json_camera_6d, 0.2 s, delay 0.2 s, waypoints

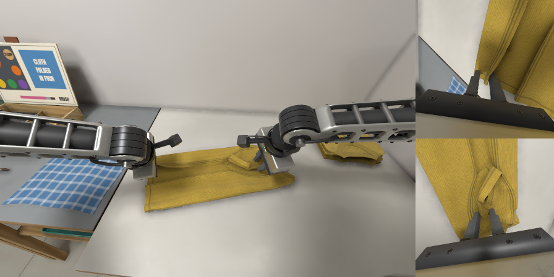R 157 74 492, -6 48 88, -19 -87 46, 22. L -169 73 505, -10 30 95, 18 94 -28, 22. Base. Head -12 43. Camera 1228, 0 -73 -68
{"right": {"position": [0.157, 0.074, 0.492], "rotation": [-0.979, 0.142, -0.147, -0.194, -0.867, 0.459], "gripper": 0.022}, "left": {"position": [-0.169, 0.073, 0.505], "rotation": [0.979, -0.139, 0.149, 0.176, 0.945, -0.277], "gripper": 0.022}, "base": [0.000, 0.000, 0.000], "head": [-0.210, 0.749]}

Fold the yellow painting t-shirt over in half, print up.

{"right": {"position": [0.159, 0.081, 0.487], "rotation": [-0.979, 0.144, -0.145, -0.199, -0.830, 0.521], "gripper": 0.022}, "left": {"position": [-0.168, 0.079, 0.499], "rotation": [0.979, -0.141, 0.148, 0.188, 0.903, -0.385], "gripper": 0.022}, "base": [0.000, 0.000, 0.000], "head": [-0.210, 0.748]}
